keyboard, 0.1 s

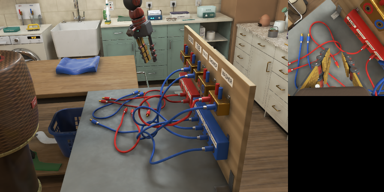R 17 397 1242, 26 96 10, 80 -15 -57, 31. Base. Camera 664, -2 44 90, 100 4 0

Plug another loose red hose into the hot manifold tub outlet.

> a18 f7 w5 q8 j1
